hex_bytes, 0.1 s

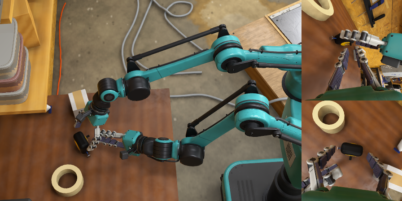R -300 1660 869, -43 87 -25, -49 0 87, 100. L -229 1650 862, -88 32 36, -20 -92 34, 21. Camera 1728, -3 85 52, 100 3 0

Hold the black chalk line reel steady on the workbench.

7FE80084280080080023580A80A847800800800D18
